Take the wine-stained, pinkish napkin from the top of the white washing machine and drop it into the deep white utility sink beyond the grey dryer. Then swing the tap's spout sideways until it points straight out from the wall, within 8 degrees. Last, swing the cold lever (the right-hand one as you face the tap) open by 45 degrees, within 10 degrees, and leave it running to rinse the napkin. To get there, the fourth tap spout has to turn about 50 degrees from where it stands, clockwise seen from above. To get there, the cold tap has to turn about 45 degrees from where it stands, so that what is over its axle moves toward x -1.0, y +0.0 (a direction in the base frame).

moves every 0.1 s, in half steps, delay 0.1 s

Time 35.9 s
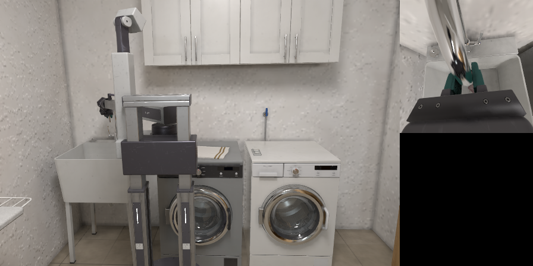C513 R315592835500564577600500500023e331561778

R484500501
hold
hold
R501500501500500500533
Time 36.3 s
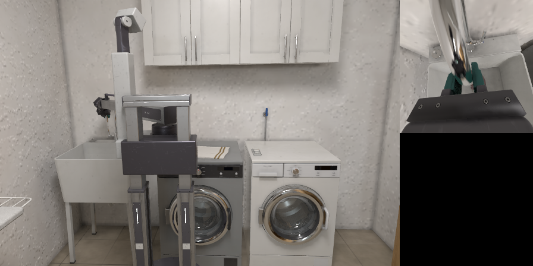C513 R311592835502564577600500497023e327561779

hold
hold
hold
hold
hold
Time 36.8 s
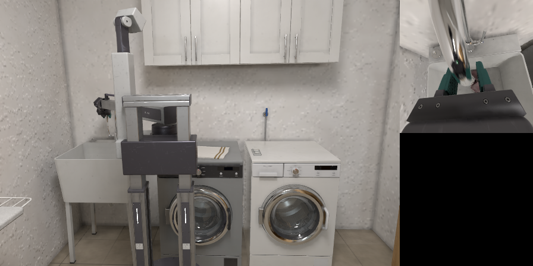C513 R311592835502564577600500497048e327561779

hold
hold
R500500497
R499500484
R500498470
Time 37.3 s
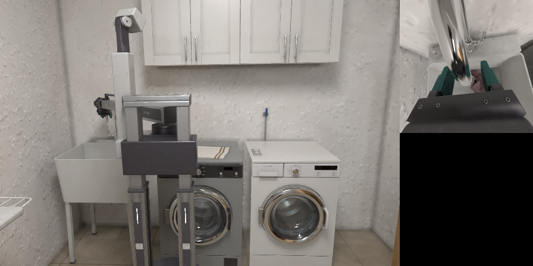C513 R311592835502564577600500497056e327561779

R507498451501498501500
R516496434
R532492425506494500500
R546486432510492502500
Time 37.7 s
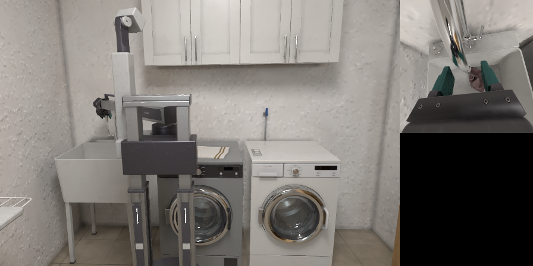C513 R313592825501564577600501498056e329561769

R565482458515488505500
R574478490518484505500
R572474527519482507500
R565470555518482508500
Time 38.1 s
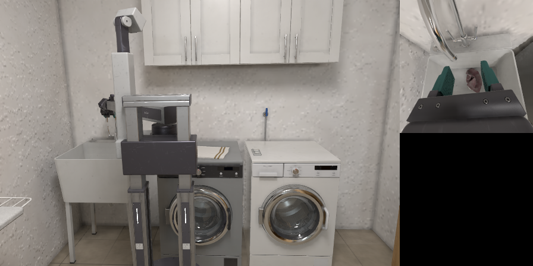C513 R325588816492556583600503507056e346561757

R550470576518482508500
R537470593519484510500
R524472602516484509500
R513474607515484508497
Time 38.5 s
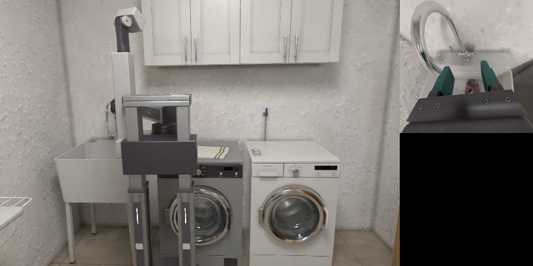C513 R336582830478544587598507520056e361561767

R503476608514486509500
R496478609514488509500
R490480600511490509500
R488482589508490506497
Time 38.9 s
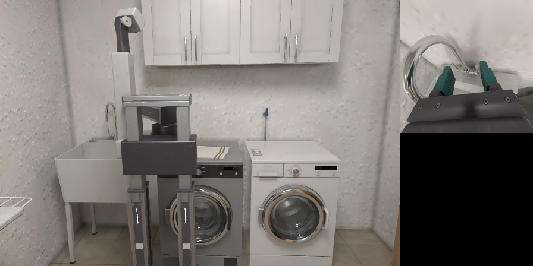C513 R338577853467534588594511531053e366561788

R489486566507492505500
R490490546505494503497
R494494524
R497498508500500500497
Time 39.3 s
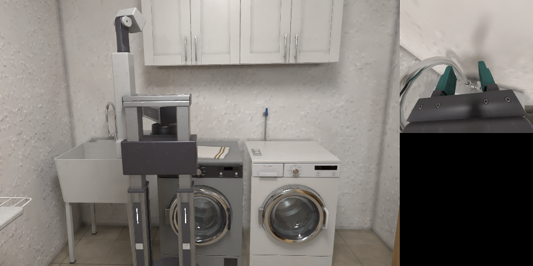C513 R336574868461528588592512537047e366561803

hold
hold
R500500500
R500504500
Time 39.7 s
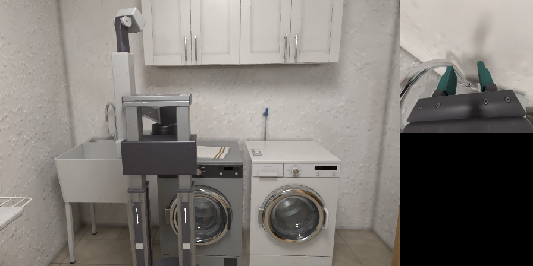C513 R335575868461528588592513537044e366561803

R500514500e500514500
R500528500e500528500
R500540500e500540500
R500548500e501544501
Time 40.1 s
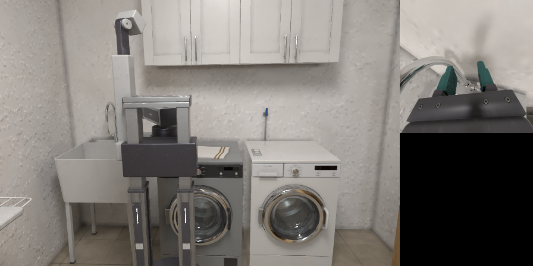C513 R335578868461528588592513537044e366564803

R500556500e500546503
R500558500e500546503
R500556500e500546503
R500552500e500546500
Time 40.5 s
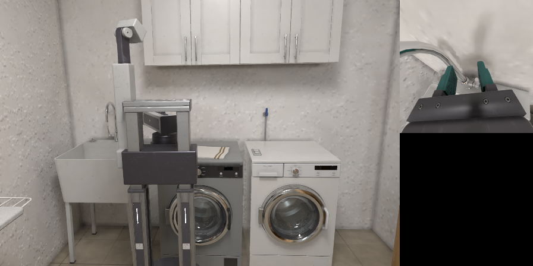C513 R335589868461530587592513537044e366574803

R500550500e500546500
R500552500e500546500
R500552500e500546500
R500550500e500544500
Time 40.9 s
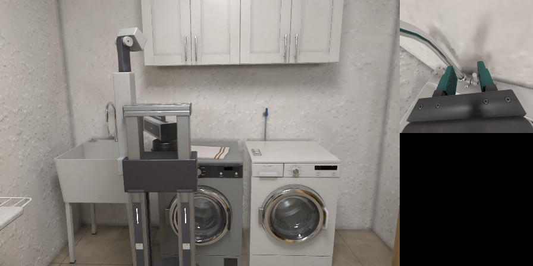C513 R335599868461530587592513537044e366584803

R500552500e500546500
R500552500e500544500
R500550500e500544500
R500550500e500546500
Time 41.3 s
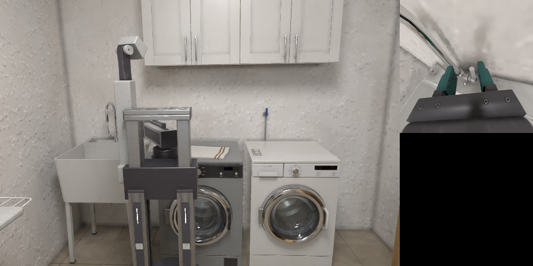C513 R335610868461530587592513537044e366596803

R500552500e500546500
R500552500e500544500
R500550500e500546500
R500544500e501546499
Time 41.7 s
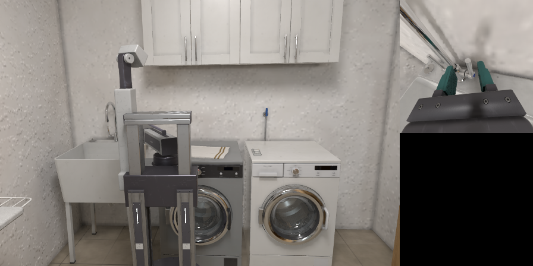C513 R335619868461530587592513537044e366603803

R500534500e501542499
R500522500e501526499
R500508500e500510500
Re500502500
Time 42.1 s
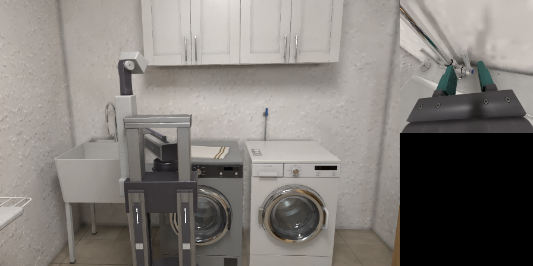C513 R335626868461528588592513537044e366612803

hold
hold
R497500508
R490502519
R486502532
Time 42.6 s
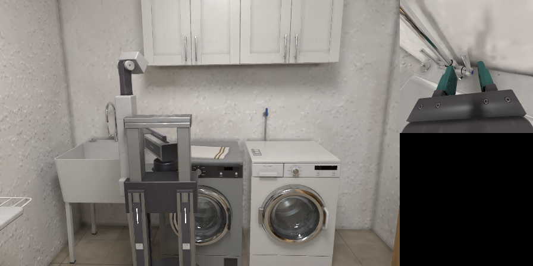C513 R335625870461528588592513537044e366612804

R482502540
R485502537
R489502526
R495500512
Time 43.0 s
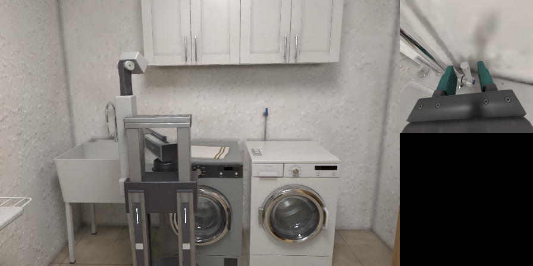C513 R332626877461528588592513537044e362612811

hold
R500500500499500501496
hold
hold
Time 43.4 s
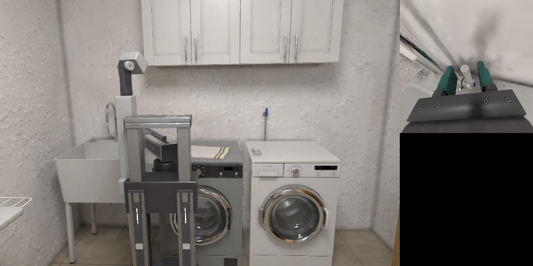C513 R331626878461528588592513537044e362612813

hold
hold
R500500500499500499496
hold
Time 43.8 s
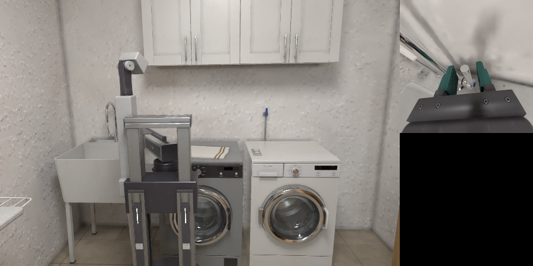C513 R331626878461528588592513537036e362612813

R500500500500500500496
hold
R500500500500500500496
hold
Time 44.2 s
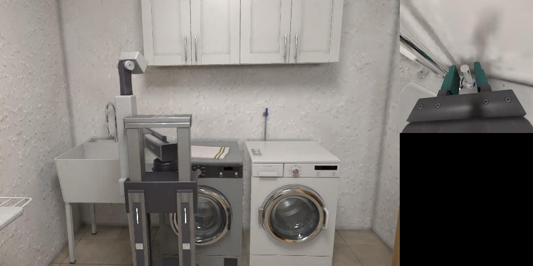C513 R331626878461529587592513537028e362612813

R500500500500500500496
hold
R500500500500500500496
hold
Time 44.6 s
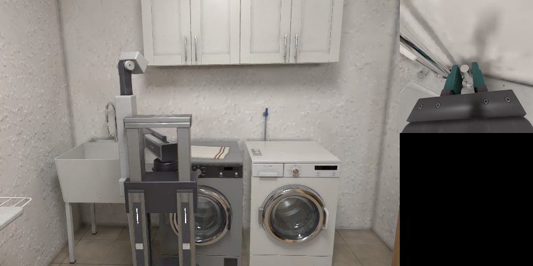C513 R331626878461529587592513537020e362612813

R500500500500500500496
hold
R500500500500500500496
hold
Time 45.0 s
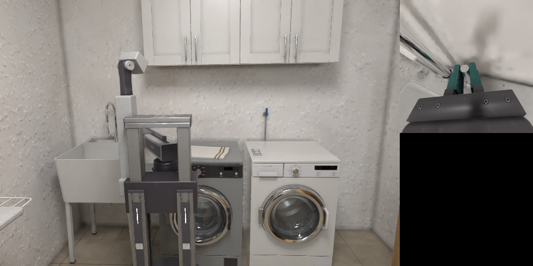C513 R331626878461529587592513537014e362612813

R499500499501500501496
hold
R499500499500500503496
hold
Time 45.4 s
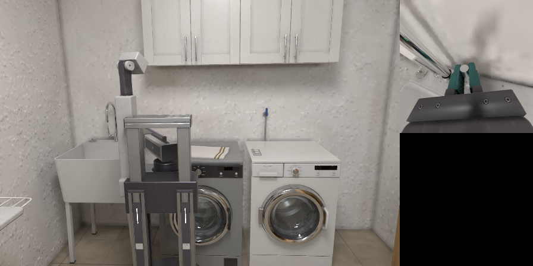C513 R331626878461528588592511537013e362612813

hold
R497500494499500501500
R498500486500502497500
R498502477500502492500
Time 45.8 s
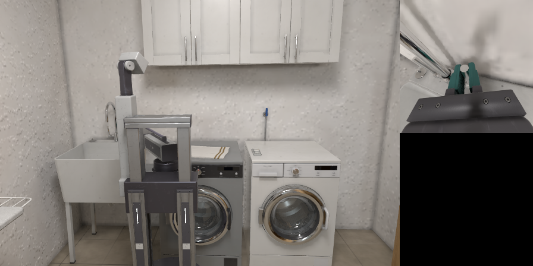C513 R331626878463528588593510536013e361612812

R499504469501502486500
R499508466499504484500
R499510463497504484500
R499514463495504483500
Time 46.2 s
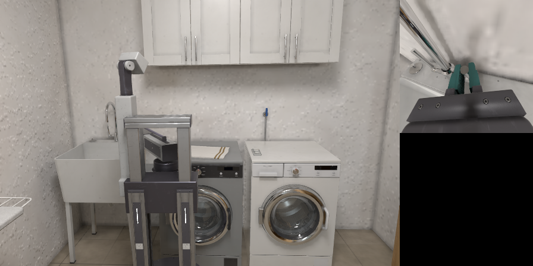C513 R331627873468530590594499534013e359612808

R499518463494502481500
R499520466494500478500
R499520472494498478500
R498518477495498483505
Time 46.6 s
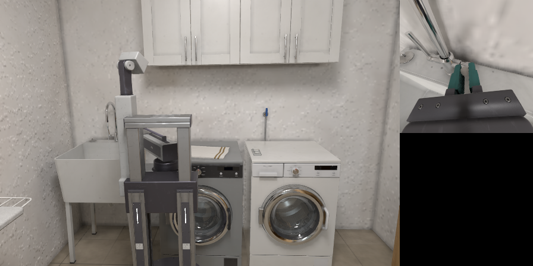C513 R332630867475537590594486532013e356612802

R499514484495498486500
hold
hold
hold
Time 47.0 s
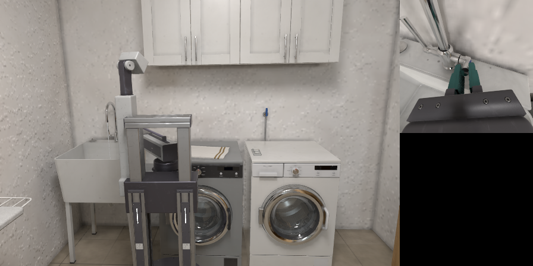C513 R332631865478540589592478532013e355612800

hold
hold
R497504497499498501527
hold
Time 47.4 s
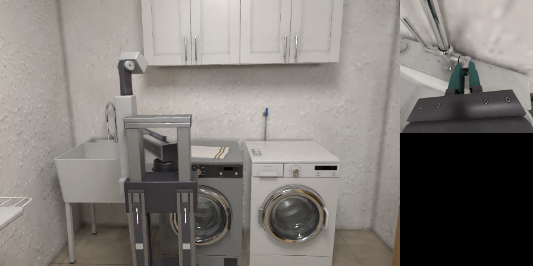C513 R332631865478540589592478532013e355612800

hold
hold
hold
hold
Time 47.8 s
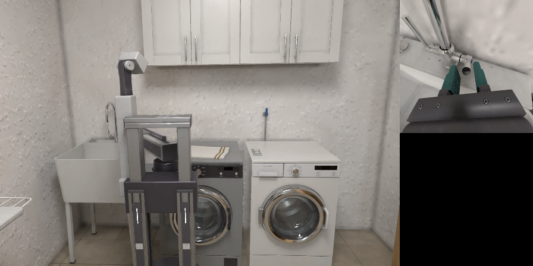C513 R331632864478541588592479533035e355612799

R500500500
hold
R502500496
R507500483
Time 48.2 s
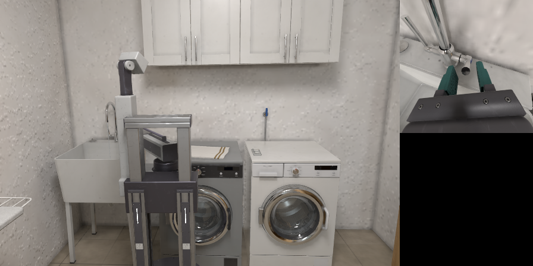C513 R332632864477541588592479533040e355612799

R512500465500500500540
R521500443500500500540
R527500428500500500540
R530500419500500500540
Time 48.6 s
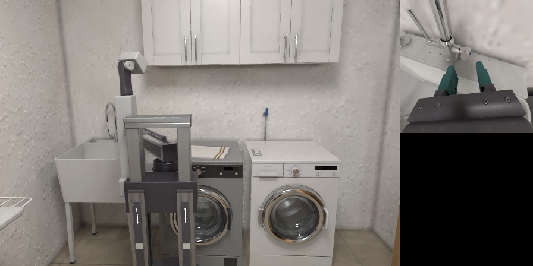C513 R335632855477541588592479533040e358612793

R527500428500500500540
R520502447500500500540
R512502468
hold
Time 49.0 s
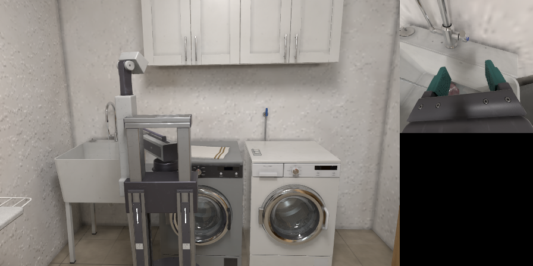C513 R340632842477541588592479533076e364612778

hold
hold
R500500500
hold
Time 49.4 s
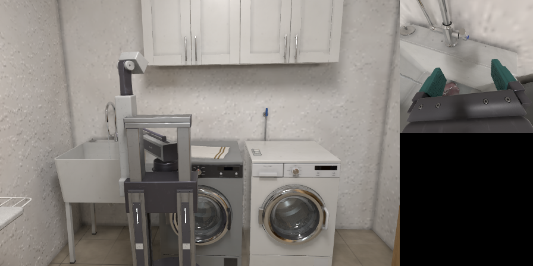C513 R340632841477541588592479533093e365612776

hold
hold
hold
hold
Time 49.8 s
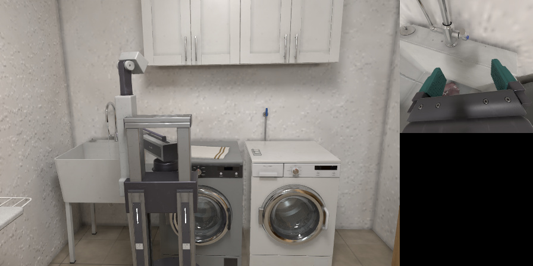C513 R340632841477541588592479533093e365612776

hold
hold
hold
hold
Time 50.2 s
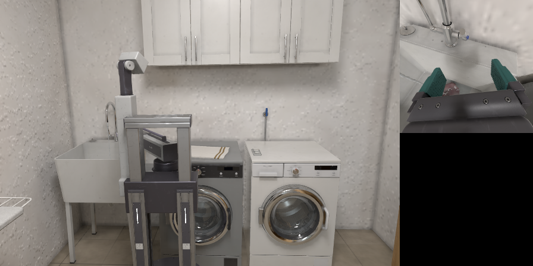C513 R340632841477541588592479533093e365612776

hold
hold
hold
hold
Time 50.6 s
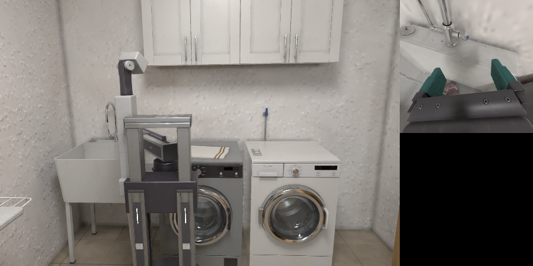C513 R340632841477541588592479533093e365612776

hold
hold
hold
hold
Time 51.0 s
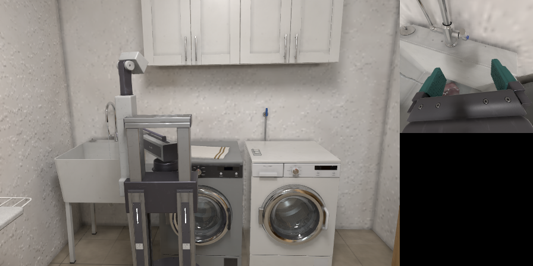C513 R340632841477541588592479533093e365612776

done
